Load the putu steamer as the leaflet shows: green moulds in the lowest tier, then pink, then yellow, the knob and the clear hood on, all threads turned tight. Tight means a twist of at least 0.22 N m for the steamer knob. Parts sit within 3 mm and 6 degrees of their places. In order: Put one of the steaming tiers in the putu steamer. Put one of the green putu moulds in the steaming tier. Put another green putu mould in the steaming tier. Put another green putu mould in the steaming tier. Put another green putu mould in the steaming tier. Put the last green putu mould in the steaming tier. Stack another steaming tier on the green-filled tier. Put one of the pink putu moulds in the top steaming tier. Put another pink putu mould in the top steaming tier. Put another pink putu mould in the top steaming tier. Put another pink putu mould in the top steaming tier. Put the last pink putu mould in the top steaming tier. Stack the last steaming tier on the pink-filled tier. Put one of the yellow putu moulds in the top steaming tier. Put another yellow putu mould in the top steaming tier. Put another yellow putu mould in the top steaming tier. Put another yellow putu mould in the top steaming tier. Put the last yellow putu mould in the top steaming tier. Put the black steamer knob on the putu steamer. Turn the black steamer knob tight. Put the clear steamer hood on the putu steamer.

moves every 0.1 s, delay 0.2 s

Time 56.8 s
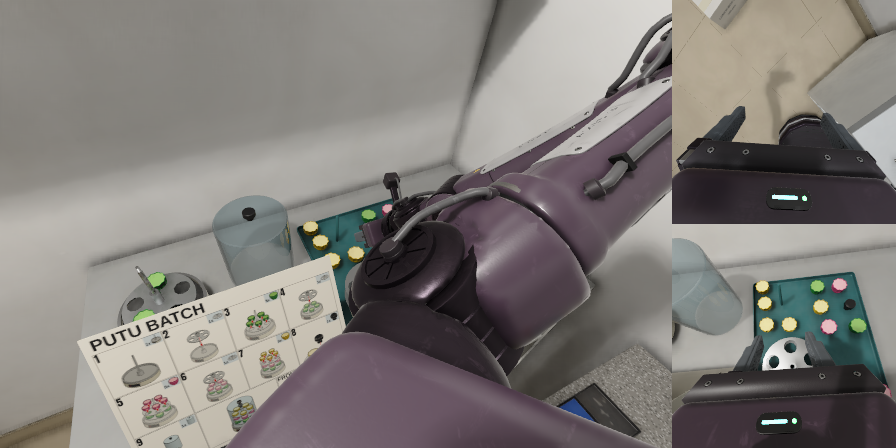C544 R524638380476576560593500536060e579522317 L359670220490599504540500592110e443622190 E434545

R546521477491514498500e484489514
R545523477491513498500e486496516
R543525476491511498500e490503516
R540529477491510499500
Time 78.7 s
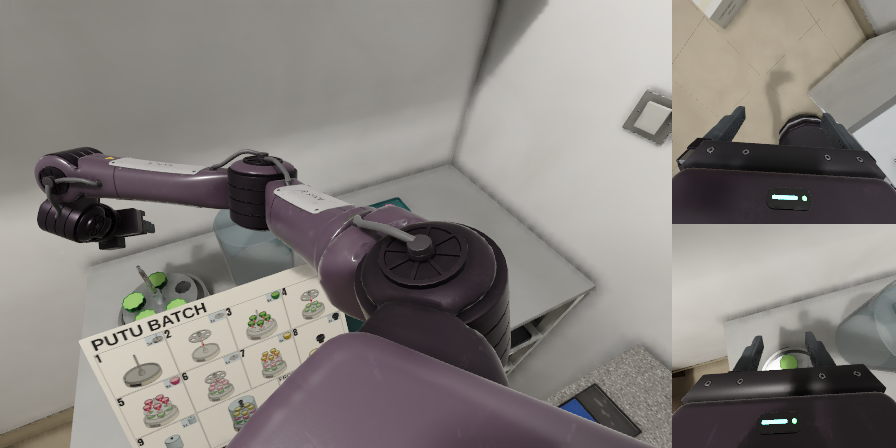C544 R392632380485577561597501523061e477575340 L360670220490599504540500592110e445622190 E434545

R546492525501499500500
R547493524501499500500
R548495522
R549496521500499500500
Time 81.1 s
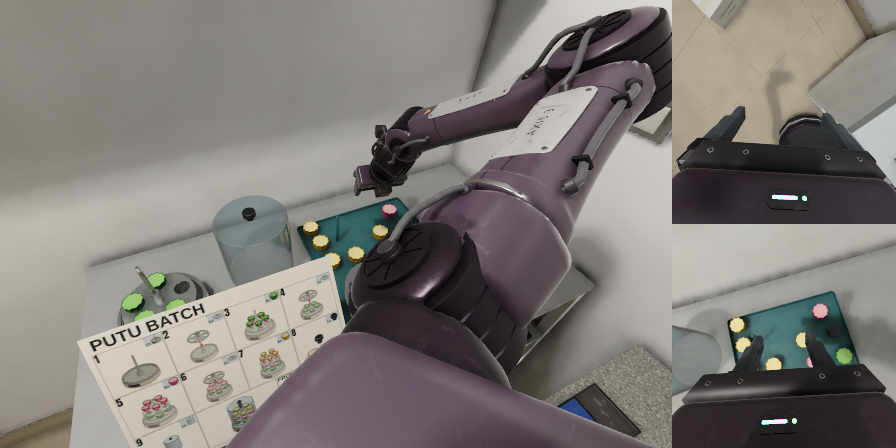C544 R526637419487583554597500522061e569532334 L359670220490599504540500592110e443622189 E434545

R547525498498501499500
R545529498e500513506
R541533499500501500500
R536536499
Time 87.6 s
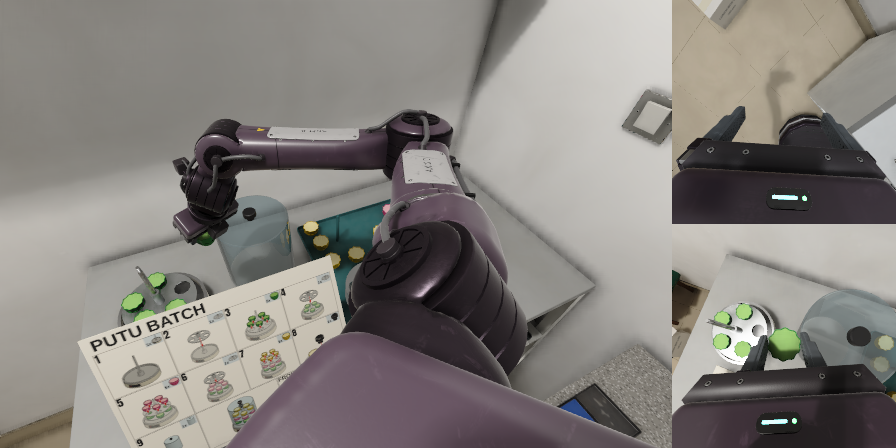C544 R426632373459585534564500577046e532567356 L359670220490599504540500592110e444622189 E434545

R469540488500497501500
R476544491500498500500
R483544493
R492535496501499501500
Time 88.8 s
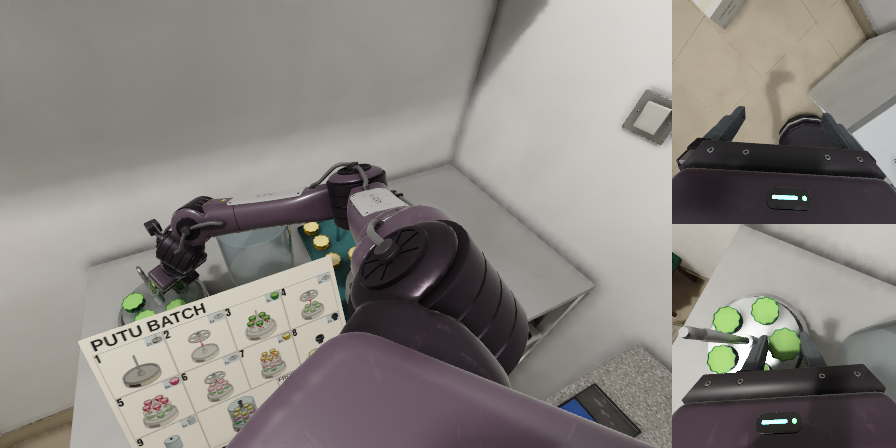C544 R406663367457585531558500581046e511585351 L360670220490599504540500592110e444622189 E434545

R501510499500500500511
hold
R501500499
hold
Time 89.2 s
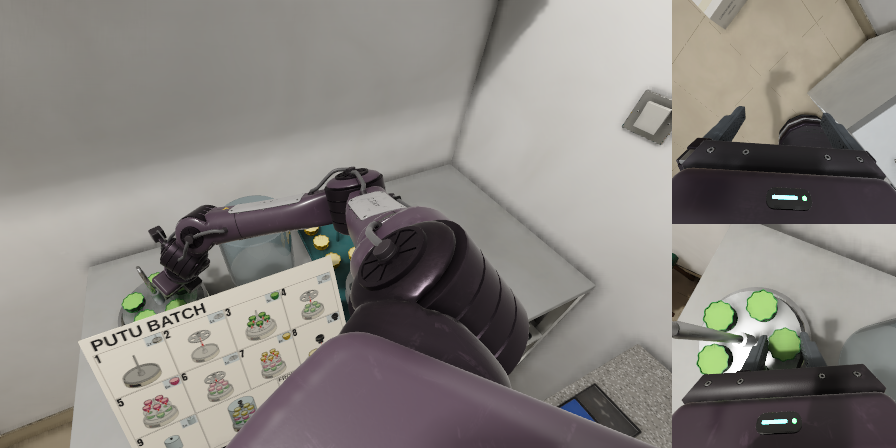C544 R407668367457585531559500581046e511587350 L360670220490599504540500592110e445622189 E434545

hold
hold
hold
hold
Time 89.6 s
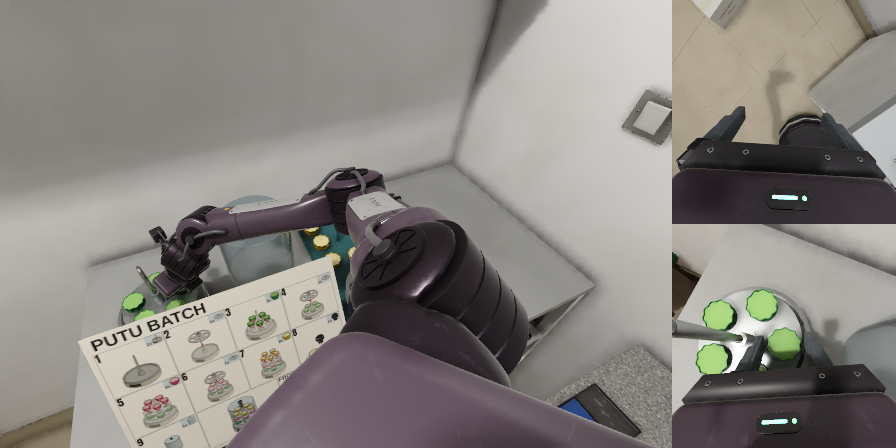C544 R407668367457585531559500581057e511587350 L360670220490599504540500592110e445622190 E434545

R500489499500500500504
R501477500
R506465500
R513457499
R521454500501500501500
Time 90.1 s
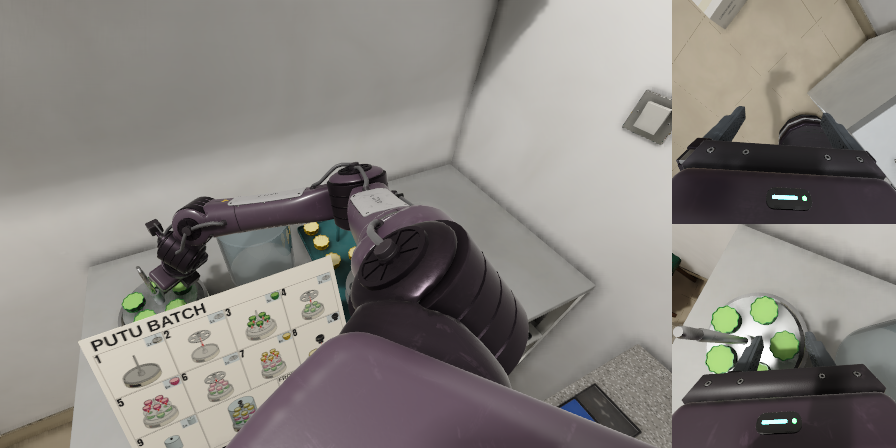C544 R407662367457585531559500581061e512585351 L360670220490599504540500592110e445622189 E434545

R528456501501500501482
R536461502
R540466503
R544472503
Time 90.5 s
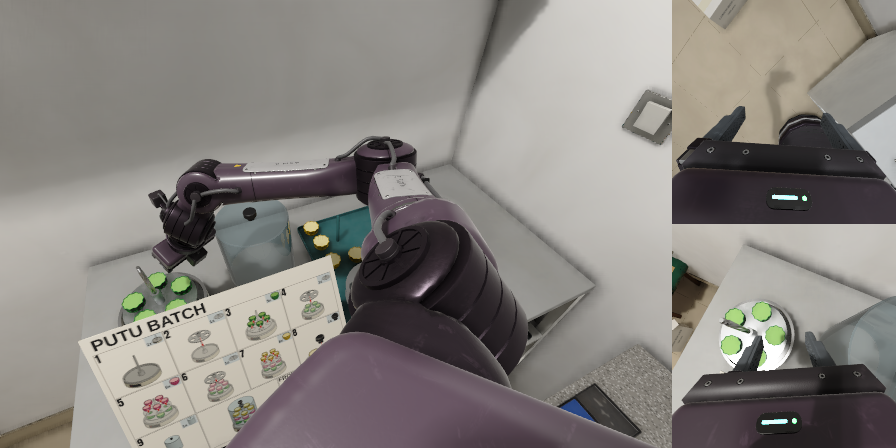C544 R417642368456584532558500581061e521577355 L360670220490599504540500592110e445622190 E434545

R547476504
R549481505
R550484505
R552489505
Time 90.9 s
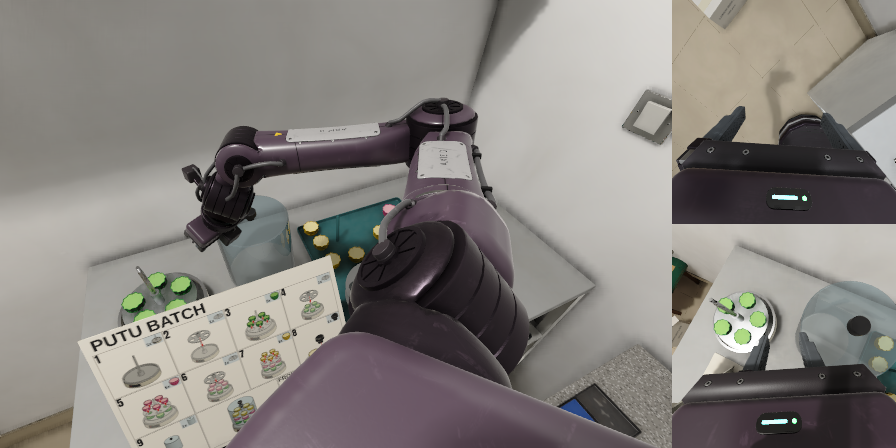C544 R437630370456584532559500581043e539562355 L359670220490599504540500592110e444622189 E434545

R552492505e536456476
R552494505499500499500
R552496505
R552499504499501500500
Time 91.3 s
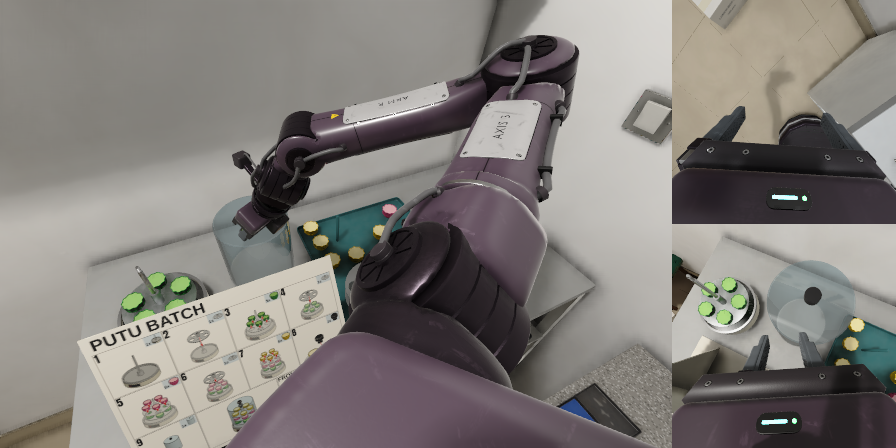C544 R459626373456584532559500581043e557540347 L359670220490599504540500592110e444622190 E434545

R552502503
R552504502500501499500
R552507502e514484474
R551512500500501500500
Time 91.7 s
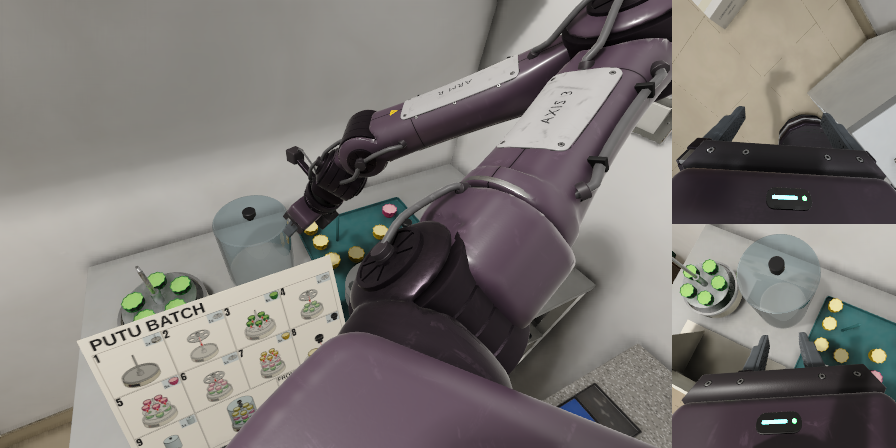C544 R482626376457585532560500580043e568524332 L359670220490599504540500592110e444622190 E434545

R550516498
R547522497500501500500
R544527496500502500500
R540532495e504510504
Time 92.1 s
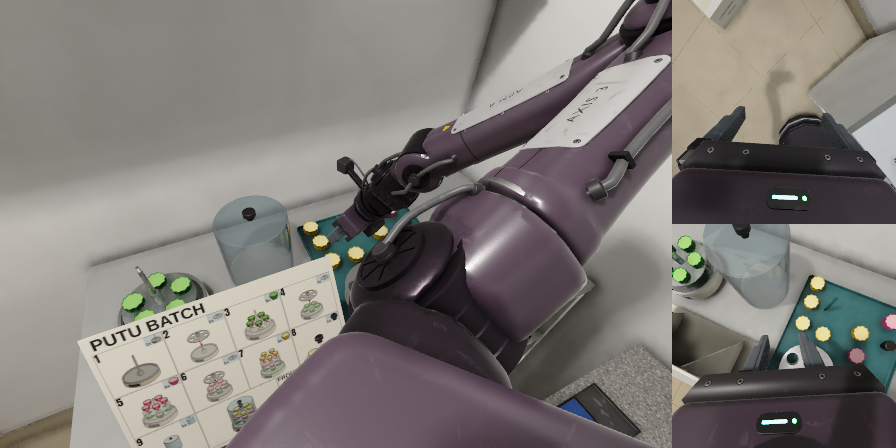C544 R505633376458585532561500579043e573518321 L359670220490599504540500592110e443622190 E434545

R535537495500501500500e504518510
R528540495500502500500
R521540495
R512532496
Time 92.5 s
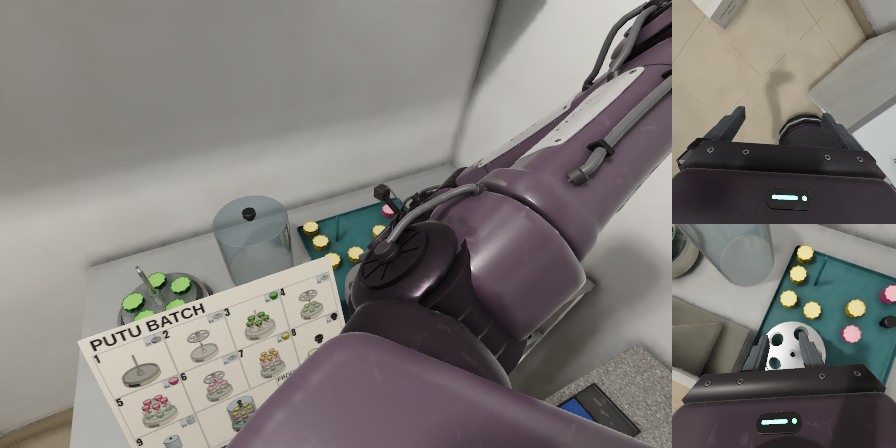C544 R521649374458585533563500578043e575522322 L359670220490599504540500592110e443622190 E434545

R505522498
R501510498
hold
hold
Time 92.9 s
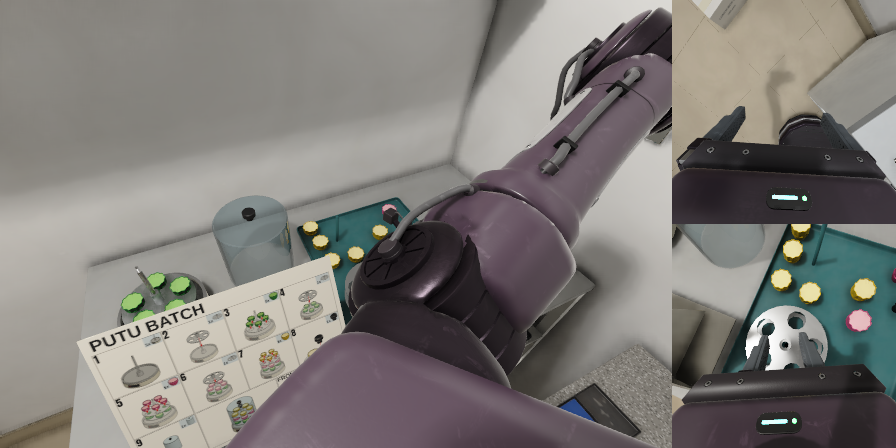C544 R526661373459585533563500577043e573531330 L359670220490599504540500592110e443622189 E434545

R501499499
hold
hold
R501505499
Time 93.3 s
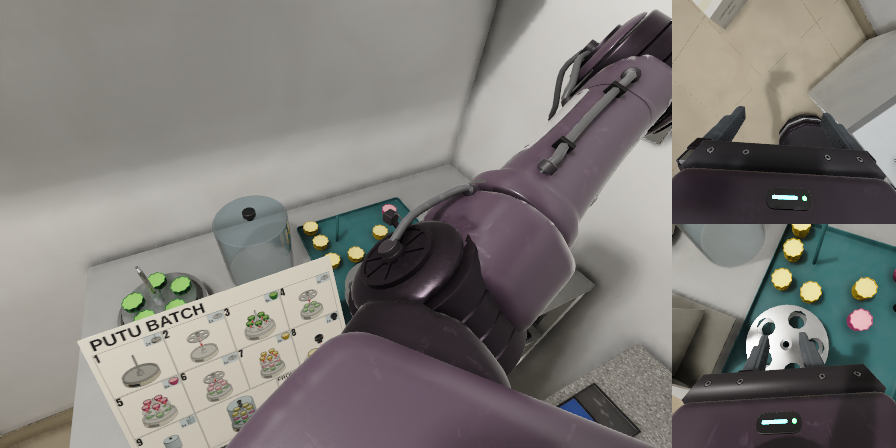C544 R526662374459585533563500577043e573532331 L359670220490599504540500592110e443622190 E434545

R501511499
R500517499
R501521499e495519512
R501518500e493516512
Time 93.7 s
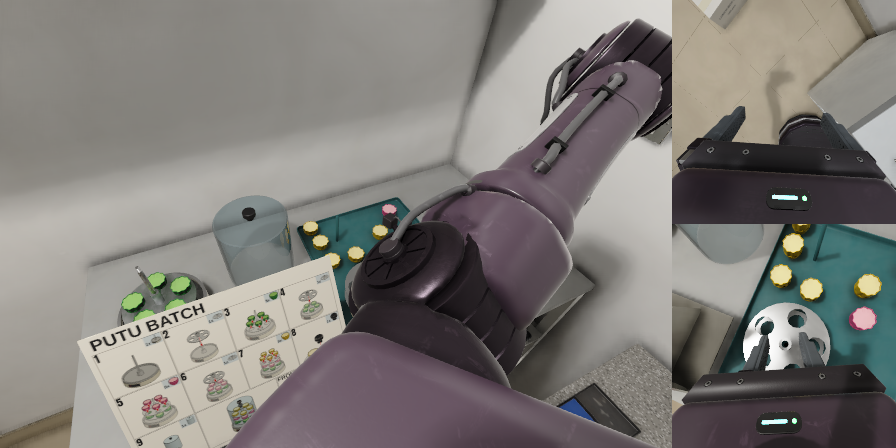C544 R526665374459585533563500577043e572534332 L359670220490599504540500592110e443622190 E434545

R500512499e490510512
R501506498
hold
hold
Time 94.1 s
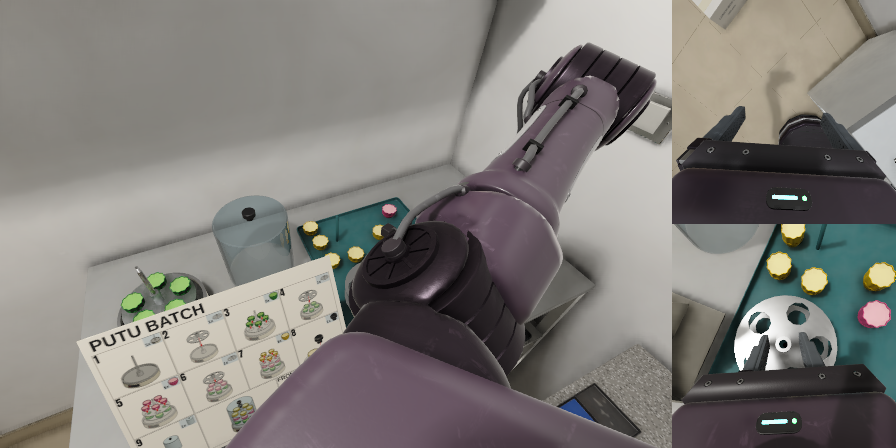C544 R526673373459585533563501578043e569540337 L359670220490599504540500592110e443622189 E434545

R500499498501500500472
R500499499
hold
hold
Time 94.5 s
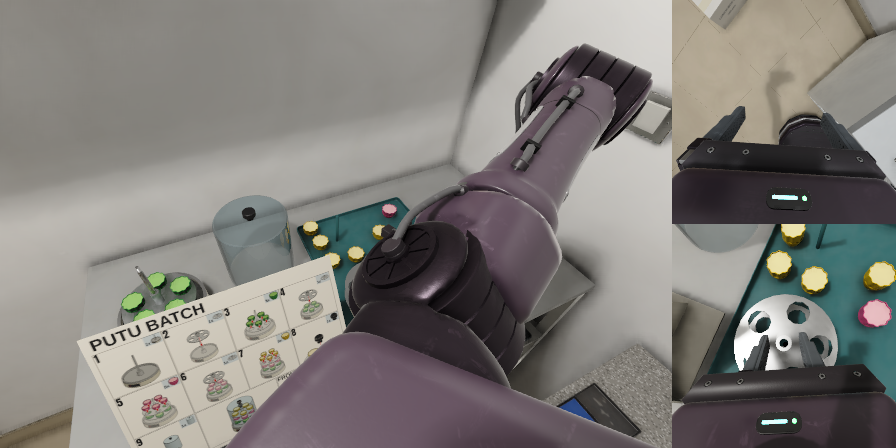C544 R526673374459585534563500577043e569540338 L359670220490599504540500592110e443622190 E434545

hold
hold
hold
hold
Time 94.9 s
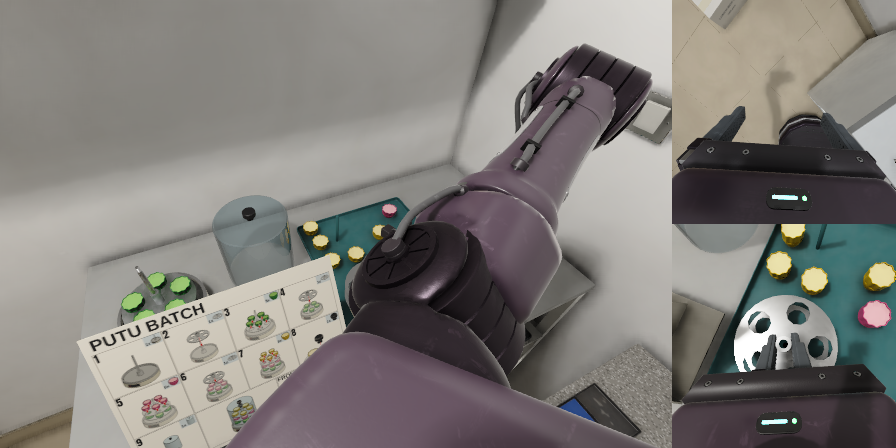C544 R526673374459585534563500577020e569540338 L359670220490599504540500592110e443622189 E434545

R501497498500500500493
R500489499500500500504
R499478500
R496465502
R490454505
R481452509500501500500e508473477
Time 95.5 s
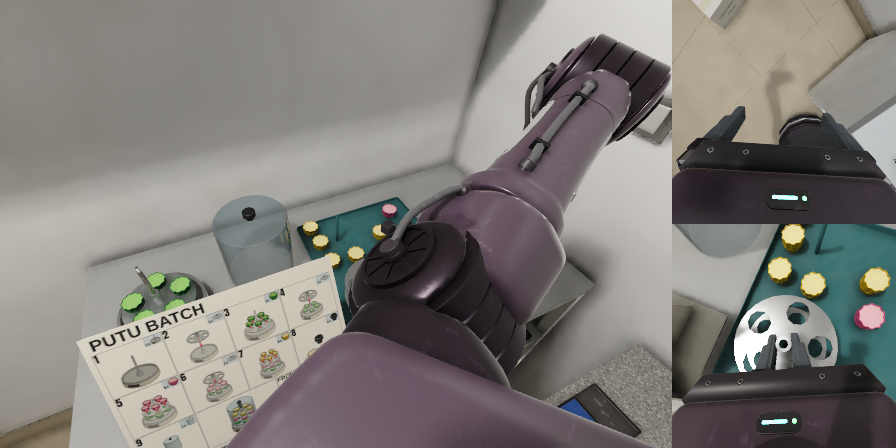C544 R525668374459585534563500577020e570536335 L359670220490599504540500592110e443622189 E434545

R473455511e505481482
R466460512e501488491
R461465511e498494498
R457470508500499501500
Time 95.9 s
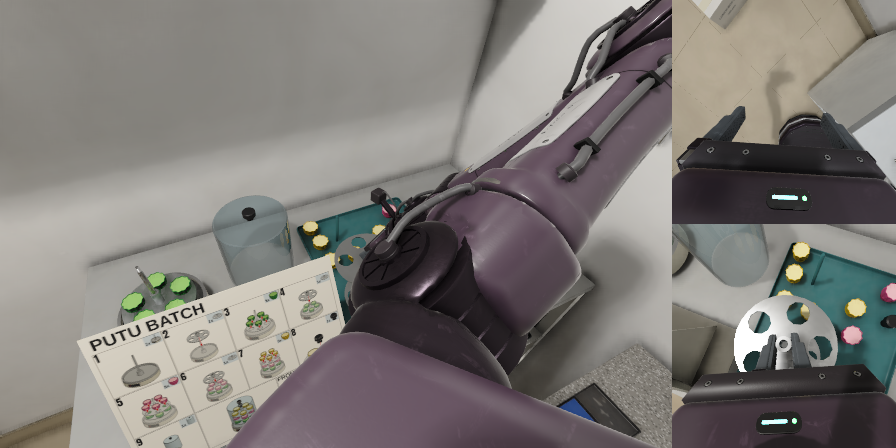C544 R517648378460585534564500577020e574525326 L359670220490599504540500592110e443622190 E434545

R454474503
R452478499500499500500
R450481495500498500500
R449483493501498500500
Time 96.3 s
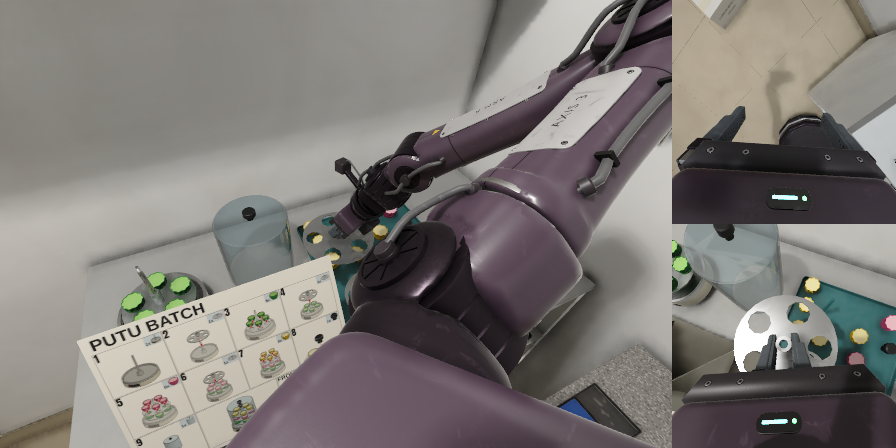C544 R498635382459585534563500577020e572523327 L359670220490599504540500592110e443622189 E434545

R448485492501498501500e485524526
R448487491500498501500
R448487490500498500500
R449487489500498500500
